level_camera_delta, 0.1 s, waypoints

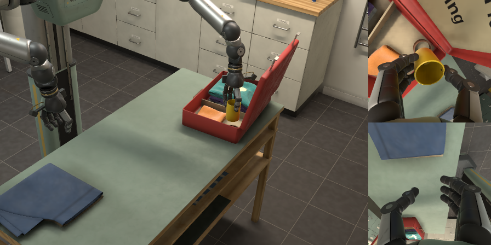R -400 990 1351, 13 99 7, -82 7 56, 45, tips 0 -32 145, 23 30 146, 0 31 146, -23 31 147. L 255 1041 1610, 5 96 -27, 19 -27 -94, 54, tips 0 33 144, 23 -30 146, 0 -39 147, -23 -31 146. Base. Camera 1190, 3 58 82, 100 -5 0

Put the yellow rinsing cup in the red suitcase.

R500500500500500502501t500500500i500500500m500499500r500499500 L505515495500499500485t500488498i500503500m500514498r500503500 B500500500
